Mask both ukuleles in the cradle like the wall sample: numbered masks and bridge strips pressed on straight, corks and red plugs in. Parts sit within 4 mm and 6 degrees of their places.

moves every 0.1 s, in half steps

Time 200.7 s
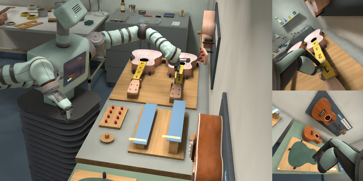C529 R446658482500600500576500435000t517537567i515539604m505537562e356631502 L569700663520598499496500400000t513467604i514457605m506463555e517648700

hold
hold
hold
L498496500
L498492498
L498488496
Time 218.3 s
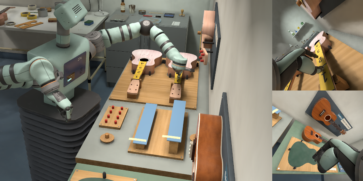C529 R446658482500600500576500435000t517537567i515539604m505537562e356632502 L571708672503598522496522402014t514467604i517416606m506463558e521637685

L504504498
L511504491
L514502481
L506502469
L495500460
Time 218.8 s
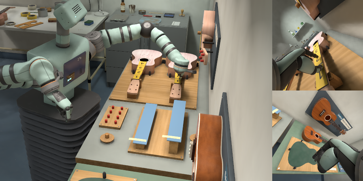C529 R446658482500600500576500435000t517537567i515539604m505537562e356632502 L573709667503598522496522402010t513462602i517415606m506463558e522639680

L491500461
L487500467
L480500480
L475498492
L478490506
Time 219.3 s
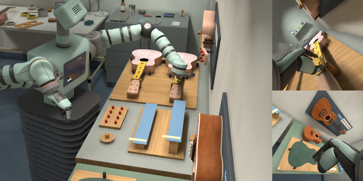C529 R446658481500600500576500435000t517537567i515539604m505537562e356632502 L570709660503598522496522403011t515463603i517415606m506463558e523638676

L488482523
L494486549
L496496569
L498508554
L500514528
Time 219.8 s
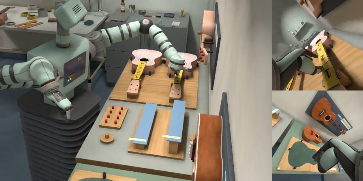C529 R446658482500600500576500435000t517537567i515539604m505537562e356632502 L568708671503598521496522402015t514467604i517415606m506463558e520635686

L498510504
L495504488
L494502470
L490500457
L490500453
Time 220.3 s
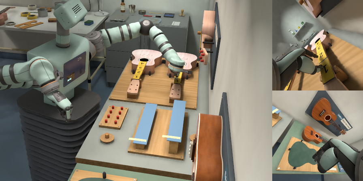C529 R446658482500600500576500435000t517537567i515539604m505537562e356632502 L567709667503598522496522402010t515462602i517415606m506463558e521636683

L490498457
L492486473e503502486
L495470488e498490498
L501450488
L504438478
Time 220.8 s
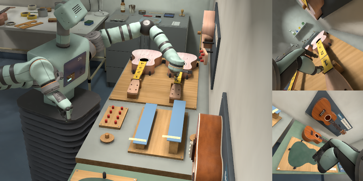C529 R446658481500600500576500435000t517537567i515539604m505537562e356632502 L566705660503598522496522402014t514466604i517415606m506463558e521634679

L506444475
L505464484
L501482492
hold
hold
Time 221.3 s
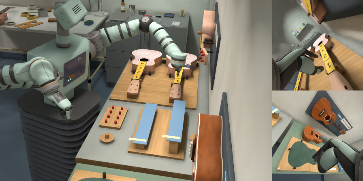C529 R446658481500600500576500435000t517537567i515539604m505537562e356632502 L567695655503598522496522402015t514467604i517415606m506463558e520629675

hold
hold
hold
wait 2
B498497500
B491489500
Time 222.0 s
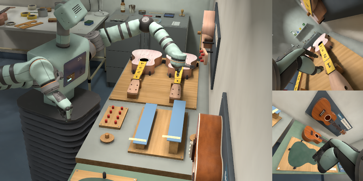C529 R446658481500600500576500435000t517537567i515539604m505537562e355632501 L567695655503598522496522402015t514467604i517415606m506463558e520629675

B484480500
B483479500
L486488495 B488486500
hold
hold
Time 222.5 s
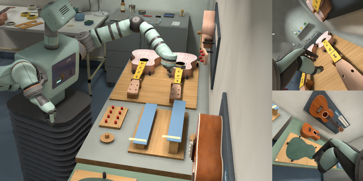C529 R433658476502600501576499435000t517537567i515539604m505537562e346632497 L555693650504597522496522403015t514467604i517415606m506463558e511629670

hold
hold
hold
hold
hold
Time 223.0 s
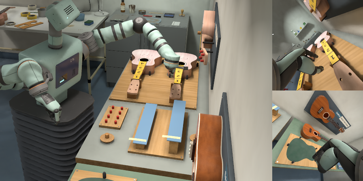C529 R437658477500600500576500435000t517537567i515539604m505537562e346632498 L558695651503598522496522402015t514467604i517415606m506463558e511629671

hold
hold
L502500502t500503500i499499499m500500503
L493498493496496498500t499513501i495505500m500500505
L482498479494492498500i495510500
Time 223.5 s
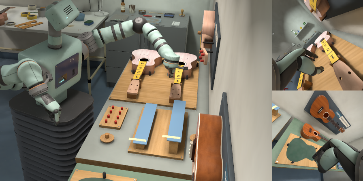C529 R437658477500600500576500435000t517537567i515539604m505537562e346632497 L557695650503598521497521402017t513470604i516418606m506463560e511629671

L469498460488486497500t499510500i497508499
L459500441482480495500
L454504430480476496500i500505499
L452506424477472494500i500510500
L451504422475472494500i500511500
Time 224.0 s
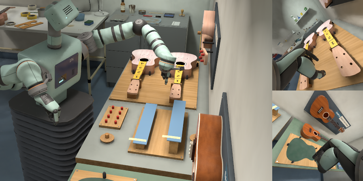C529 R437658477500600500576500435000t517537567i515539604m505537562e346632497 L547696633505600506517505402020t512480604i513431606m506463562e512631667

L449504422476472496500t500501500i500508500
L447504422478472496500t501490498i501507499m500500499e509540487
L447504422477472494500t501500500i500503500m499500500
L449504422475472494500t501495499i501509498
L449504422475472494500t501485495i502519494m500500498
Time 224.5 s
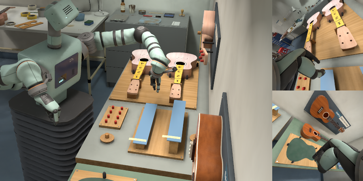C529 R437658477500600500576500435000t517537567i515539604m505537562e346632497 L533698610512598487541483411012t513477604i513442605m505463562e515641662

L447506422475472492500t499503501i499500500m501500500
L447506420477472490500m500500501
L445506418481474488500t499511503
L445506418483474483500
L447506418482472481500e493550444
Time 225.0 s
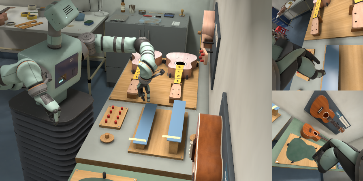C529 R437658477500600500576500435000t517537567i515539604m505537562e346632497 L521700590526593474557464427013t512479605i513443605m505463563e515653652

L447506420483472483500
L447506420483474483500
L447504420482474481500
L445506420482472481500e474514430
L445506420484472481500e470502428
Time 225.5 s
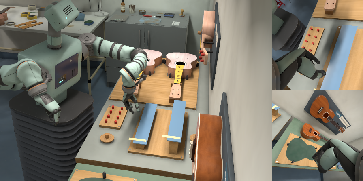C529 R437658477500600500576500435000t517537567i515539604m505537562e346632497 L506702565550581471566442453015t512480605i513442605m505463563e510662634

L447506420484474481500e466496425
L449510422484474481500e462490427
L462524429484474479500e460490433
L477540440486474479500e459498441
L492554452490476481500e460506447
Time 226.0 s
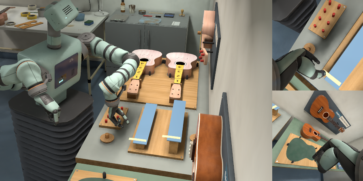C529 R437658477500600500576500435000t517537567i515539604m505537562e346632497 L495707546569568476564427476015t512480605i513442605m505463563e499660615

L505560465493478483500e465510459
L510550479495484486500e473506470
L507530489497490490500e480500482
L504512498e489500491
L502502502498500498500e498500498
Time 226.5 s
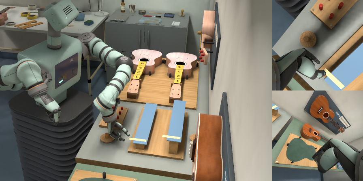C529 R437658477500600500576500435000t517537567i515539604m505537562e346632497 L496719538580558485557418489015t512480605i513442605m505463563e493661608

hold
hold
hold
hold
L504498502t500493499i500504500
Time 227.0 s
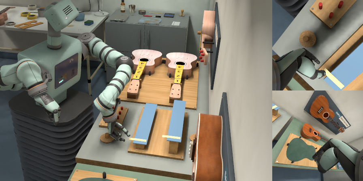C529 R437658477500600500576500435000t517537567i515539604m505537562e346632497 L496719538580557484556418489015t512480605i513442605m505463563e493661608

L512500501
L522500498t500494500i500504500
L528500498t500496500i500504500
L524498498t500497500i500504500
L516496499t500496500i500505500
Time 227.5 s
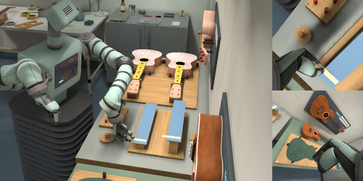C529 R437658477500600500576500435000t517537567i515539604m505537562e346632497 L502720537580558485557418489004t512472604i513448605m505463563e493661608

L508496501t500496500i500505500
Lt500496500i500505500
Lt500496500i500505500
Lt500495500i500505500
Lt500499500
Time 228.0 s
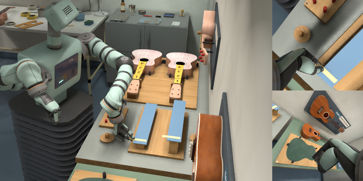C529 R437658477500600500576500435000t517537567i515539604m505537562e346632497 L503720537580557484556418489000t512468605i514455606m505463563e493661608

L498496502t501497499i501503499m500500498
L500488502m500500497
L504476502t501494498i501504498
L506460502t500494499m500500498
L508448501t500495499
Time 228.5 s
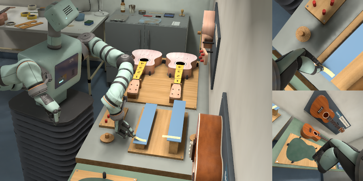C529 R437658477500600500576500435000t517537567i515539604m505537562e346632497 L505714536580557484556418489000t513466605i514456605m505463559e494658608

L508440503m500500499
L509436507500498500500i500505499
L504428520500490500500
L498420530500482500500m500500499
L495426535500480500500
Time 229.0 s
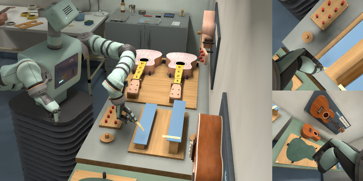C529 R437658477500600500576500435000t517537567i515539604m505537562e346632497 L506695541581558491557418494000t512466605i514457606m505463558e496646611

L495436535500482500500
L496452526500486500500
L497470516502492500500
L499486508502496500500
hold
